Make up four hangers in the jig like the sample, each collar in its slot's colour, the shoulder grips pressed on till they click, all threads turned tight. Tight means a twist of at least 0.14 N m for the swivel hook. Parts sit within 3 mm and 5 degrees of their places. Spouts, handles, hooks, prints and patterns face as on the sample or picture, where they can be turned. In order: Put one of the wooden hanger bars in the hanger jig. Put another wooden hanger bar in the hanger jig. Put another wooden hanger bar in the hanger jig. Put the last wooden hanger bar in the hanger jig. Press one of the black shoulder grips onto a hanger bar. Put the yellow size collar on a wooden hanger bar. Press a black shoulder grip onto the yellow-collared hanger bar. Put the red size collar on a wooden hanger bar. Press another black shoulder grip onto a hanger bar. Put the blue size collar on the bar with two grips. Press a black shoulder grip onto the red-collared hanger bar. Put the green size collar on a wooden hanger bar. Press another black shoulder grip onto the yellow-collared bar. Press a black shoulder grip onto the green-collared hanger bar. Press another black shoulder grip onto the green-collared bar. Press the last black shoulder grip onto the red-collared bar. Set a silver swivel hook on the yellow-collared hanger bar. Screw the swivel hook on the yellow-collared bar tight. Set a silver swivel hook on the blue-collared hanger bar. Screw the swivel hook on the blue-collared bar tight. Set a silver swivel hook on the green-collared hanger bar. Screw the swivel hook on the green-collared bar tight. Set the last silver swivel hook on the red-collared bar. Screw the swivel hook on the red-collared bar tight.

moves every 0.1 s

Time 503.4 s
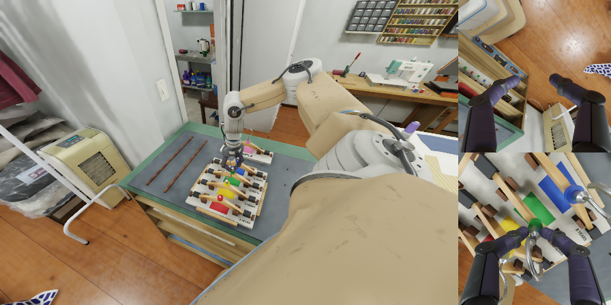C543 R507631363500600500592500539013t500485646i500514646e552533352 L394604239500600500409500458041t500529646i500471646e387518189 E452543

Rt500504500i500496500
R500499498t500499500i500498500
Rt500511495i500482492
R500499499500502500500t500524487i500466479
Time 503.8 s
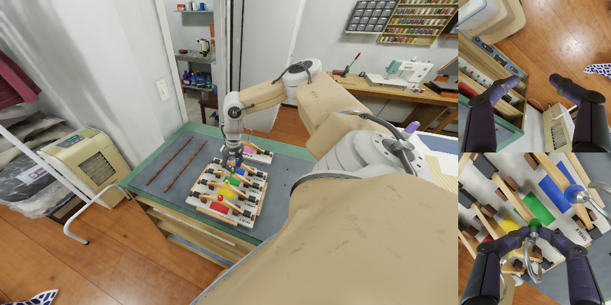C543 R507631363500600500592500538008t500487645i500511646e552533352 L394604239500600500409500458041t500529646i500471646e387518189 E452543

R500499499500516500500t500532480i500457467
R500498499501531500500i500458468
R500498498501543500500i500457468
R500498498500550500500
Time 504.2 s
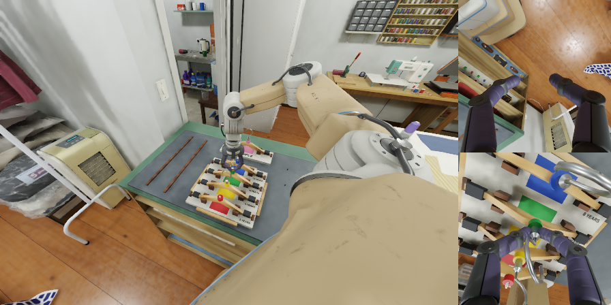C543 R507632363500600500600500492006t500489645i500511645e553535352 L394604239500600500409500458041t500529646i500471646e387518189 E452543

R501498499500553500500
R501498499500553500500
R500498499500553500500
R500498499500553500500e498503501
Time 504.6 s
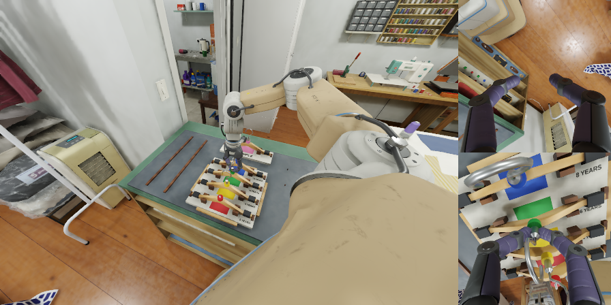C543 R507632363500600500567500426006t500489645i500511645e553537352 L394604239500600500409500458041t500529646i500471646e387518189 E452543

R500498499501554500500
R500498499501553500500
R500498498500553500500
R500498498500554500500
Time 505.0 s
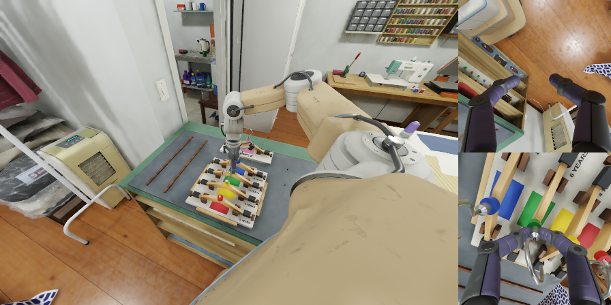C543 R507632363500600500498500400006t500489645i500511645e554539352 L394604239500600500409500458041t500529646i500471646e387518189 E452543

R500498499501553500500e498503500
R501499499501554500500
R501499499500553501500
R501498498500554501500
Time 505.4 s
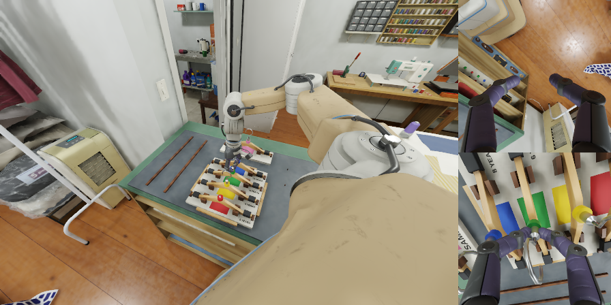C543 R507632363500600500429500430006t500489645i500511645e555541352 L394604239500600500409500458041t500529646i500471646e387518189 E452543

R500498498500553500500e496501501
R500498498500553499500e495497500
R500498499500553500500
R500498499500554500500e497499500
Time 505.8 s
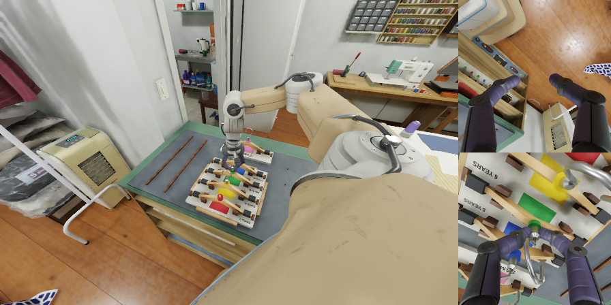C543 R507631363500600500400500498006t500489645i500511645e555540352 L394603239500600500409500458041t500529646i500471646e387518189 E452543

R501498498500554500500
R500498498500554500500e497498500
R501499498500554500500
R500498498501552500500
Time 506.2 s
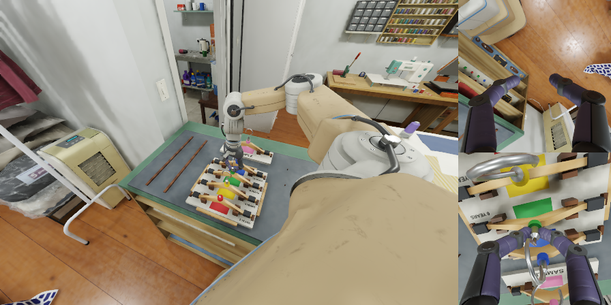C543 R507632363500600500426500567006t500489645i500511645e555541352 L394604239500600500409500458041t500529646i500471646e387518189 E452543

R501498498500548500500
R500498498500541500500e497499500
R500498499500525500500
hold
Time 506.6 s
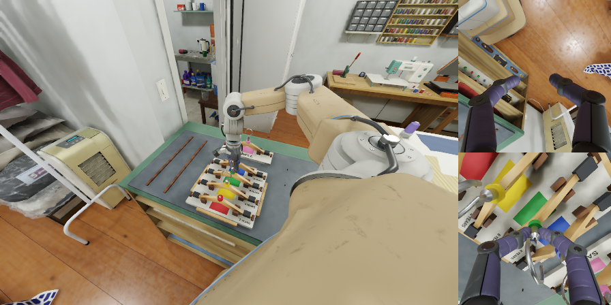C543 R507632363500600500466500594006t500489645i500511645e555542352 L394604239500600500409500458041t500529646i500471646e387518189 E452543

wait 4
R501498498
hold
hold
hold
Rt500516492i500475487
R500497498t500499500i500499500
Rt500498500i500502500
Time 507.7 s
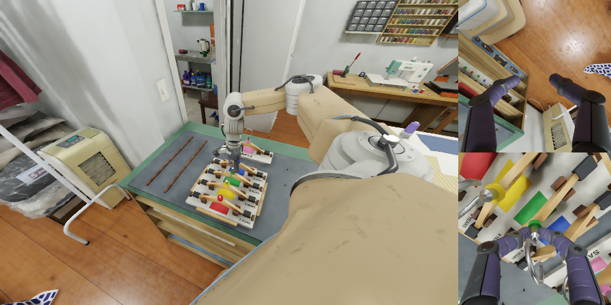C543 R507632363500600500466500594008t500487645i500512646e555542352 L394604239500600500409500458041t500529646i500471646e387518189 E452543

Rt500497500i500504500
hold
Rt500498500
Rt500499500
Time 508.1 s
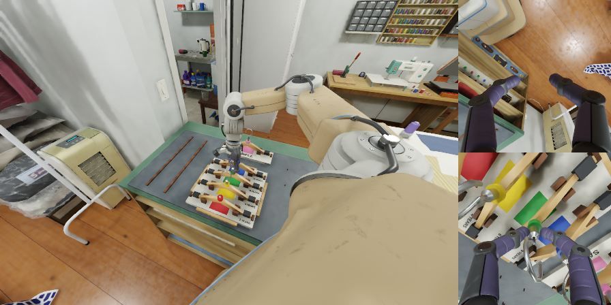C543 R507632363500600500466500594016t500484645i500516646e555542352 L394604239500600500409500458041t500529646i500471646e387518189 E452543

Ri500501500
R501498499t500499500i500502500
Rt500498501
R501497498500491500500i500502501
R500498498500475500500
R500498498500459500500t500499500
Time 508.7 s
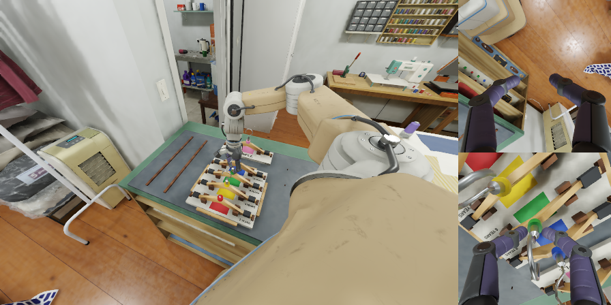C543 R507632363500600500445500583020t500482646i500518647e555541352 L394604239500600500409500458041t500529646i500471646e387518189 E452543

R500498499500448500500
R500498499500445500500
R500498499500443500500
R500499498500443500500e495493500
